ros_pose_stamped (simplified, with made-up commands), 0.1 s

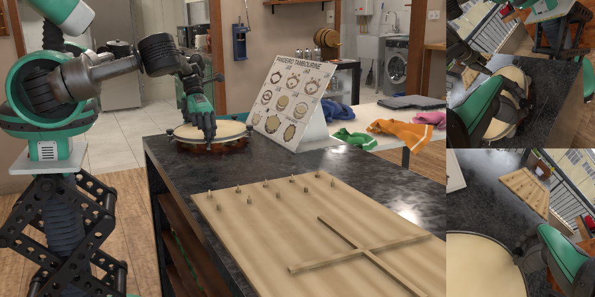R 462 -32 65, 0 -3 -100, 15 -99 3, 17, tips 15 31 124, 24 62 125, 6 64 125, -10 42 56, -22 42 51. L 439 242 65, -1 -3 -100, 40 92 -4, 16, tips 15 -31 124, 24 -63 126, 6 -62 125, -10 -42 56, -22 -42 51. Base. Camera 258 -1365 444, 18 94 -30, 98 -20 -6
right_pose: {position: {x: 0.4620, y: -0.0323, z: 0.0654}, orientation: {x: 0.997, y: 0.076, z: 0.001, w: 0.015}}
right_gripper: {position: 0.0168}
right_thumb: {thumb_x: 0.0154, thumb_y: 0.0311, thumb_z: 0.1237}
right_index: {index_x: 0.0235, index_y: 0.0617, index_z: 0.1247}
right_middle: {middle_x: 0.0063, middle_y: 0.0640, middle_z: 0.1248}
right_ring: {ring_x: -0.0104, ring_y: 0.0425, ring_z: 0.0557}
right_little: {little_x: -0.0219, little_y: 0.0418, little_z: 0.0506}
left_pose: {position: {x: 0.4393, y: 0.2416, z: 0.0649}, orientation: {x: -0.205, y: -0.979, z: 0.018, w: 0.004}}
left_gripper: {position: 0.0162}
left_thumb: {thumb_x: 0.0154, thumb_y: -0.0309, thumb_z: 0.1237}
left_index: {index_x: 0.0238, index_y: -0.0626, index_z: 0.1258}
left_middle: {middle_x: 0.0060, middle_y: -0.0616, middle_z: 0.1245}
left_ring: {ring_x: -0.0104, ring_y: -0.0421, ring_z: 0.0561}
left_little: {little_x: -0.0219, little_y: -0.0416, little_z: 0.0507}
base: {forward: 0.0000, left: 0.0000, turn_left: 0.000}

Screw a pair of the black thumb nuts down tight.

right_pose: {position: {x: 0.4611, y: -0.0320, z: 0.0658}, orientation: {x: 0.997, y: 0.076, z: 0.000, w: 0.014}}
right_gripper: {position: 0.0018}
right_thumb: {thumb_x: 0.0159, thumb_y: 0.0428, thumb_z: 0.1203}
right_index: {index_x: 0.0227, index_y: 0.0576, index_z: 0.1234}
right_middle: {middle_x: 0.0060, middle_y: 0.0570, middle_z: 0.1220}
right_ring: {ring_x: -0.0106, ring_y: 0.0427, ring_z: 0.0555}
right_little: {little_x: -0.0215, little_y: 0.0417, little_z: 0.0505}
left_pose: {position: {x: 0.4380, y: 0.2411, z: 0.0657}, orientation: {x: -0.206, y: -0.978, z: 0.018, w: 0.007}}
left_gripper: {position: 0.0014}
left_thumb: {thumb_x: 0.0156, thumb_y: -0.0435, thumb_z: 0.1199}
left_index: {index_x: 0.0228, index_y: -0.0541, index_z: 0.1225}
left_middle: {middle_x: 0.0060, middle_y: -0.0564, middle_z: 0.1225}
left_ring: {ring_x: -0.0106, ring_y: -0.0424, ring_z: 0.0558}
left_little: {little_x: -0.0215, little_y: -0.0415, little_z: 0.0507}
base: {forward: 0.0001, left: 0.0000, turn_left: 0.000}
